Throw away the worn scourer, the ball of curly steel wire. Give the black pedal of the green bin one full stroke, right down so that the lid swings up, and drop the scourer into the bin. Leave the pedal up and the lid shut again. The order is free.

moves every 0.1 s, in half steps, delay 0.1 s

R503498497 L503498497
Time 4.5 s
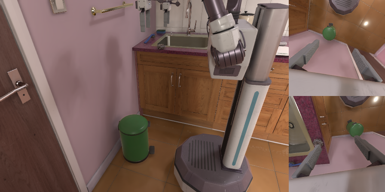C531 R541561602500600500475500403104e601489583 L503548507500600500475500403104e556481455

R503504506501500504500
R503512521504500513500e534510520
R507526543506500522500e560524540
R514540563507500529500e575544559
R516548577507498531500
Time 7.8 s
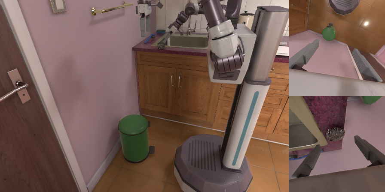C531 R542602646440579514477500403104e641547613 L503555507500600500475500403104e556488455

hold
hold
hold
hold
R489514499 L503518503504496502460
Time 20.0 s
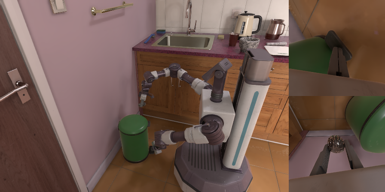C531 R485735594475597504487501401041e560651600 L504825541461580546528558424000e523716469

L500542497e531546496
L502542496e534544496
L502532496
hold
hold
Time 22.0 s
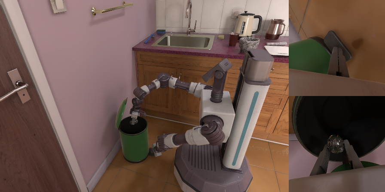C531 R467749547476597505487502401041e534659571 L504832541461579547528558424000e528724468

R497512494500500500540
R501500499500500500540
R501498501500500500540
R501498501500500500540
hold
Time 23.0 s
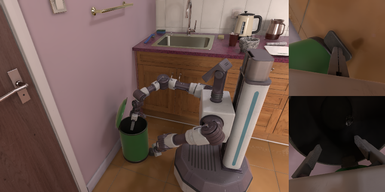C531 R467751546476597504487501401104e533662570 L504832541461579547528558424000e528724468

hold
hold
R500502500
hold
hold
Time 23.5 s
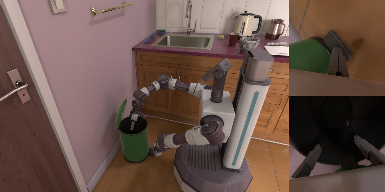C531 R467751546476597504487501401104e533662570 L504832541461579547528558424000e528724468

hold
hold
R500482500
R501460504
R506436516
R514426533e523452528
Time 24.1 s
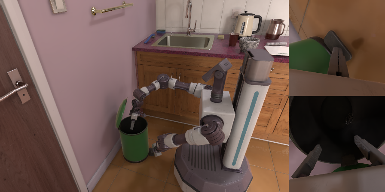C531 R467748547476597504487501401104e534660571 L504832541461579547528558424000e528724468

R523436561e533456545
R530456583e543470559
R535480598500500500500e547488566
R537492599e552494566
R537498599
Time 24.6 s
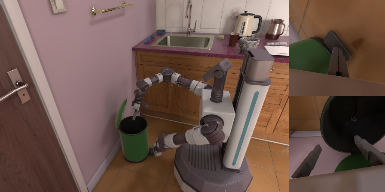C531 R472735562476597504487501401104e543651582 L504832541461579547528558424000e529724469

R536498599 L504512496
R535498598 L503502494
R534498594 L503490494
R529498576 L503480494
R522496553 L501470499
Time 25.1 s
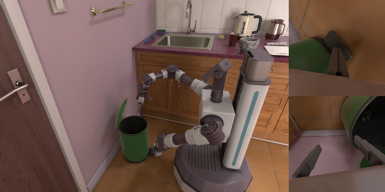C531 R481735587476597504487501401104e555652596 L504831541461580546528558423000e527723468

R511498527 L500466500
L500462500500500500540
L507450499500500500540
L516434499500500500540
L544424498500500500540
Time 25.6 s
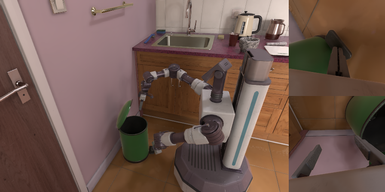C531 R484735594476597504487501401104e559652600 L505822541461580546528558423005e521716466

L568424497500500500540
R501498499 L570438496500500500540
L555454498500500500540
L531476499500500500540
L513490499500500500540
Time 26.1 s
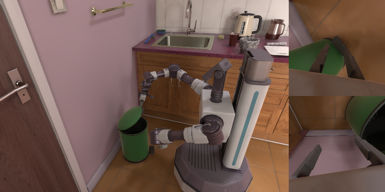C531 R484735594476597504487501401104e559652600 L517806540462580546528558423049e515708465

L503498500500500500540
L500500500500500500537
hold
hold
hold
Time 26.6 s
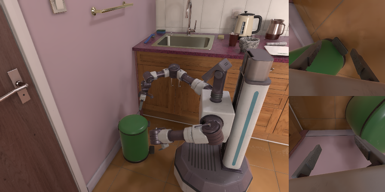C531 R484735594476597504487501401104e559652600 L519805540462580546528557423094e515707465

R501496499 L503500500
hold
hold
hold
hold
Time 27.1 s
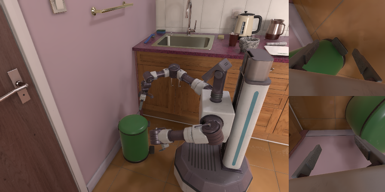C531 R484735594476597504487501401104e559652600 L519806540462580546528557423104e515708465

hold
hold
hold
hold
hold
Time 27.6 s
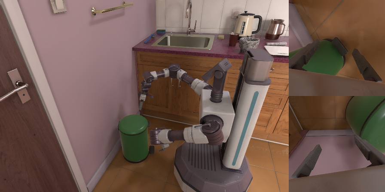C531 R484735594476597504487501401104e559652600 L519806540462580546528557423104e515708465

hold
hold
hold
hold
hold
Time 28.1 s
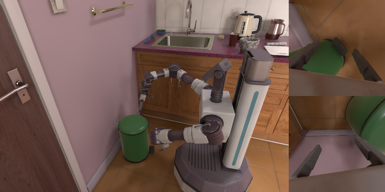C531 R484735594476597504487501401104e559652600 L519806540462580546528557423104e515708465

done
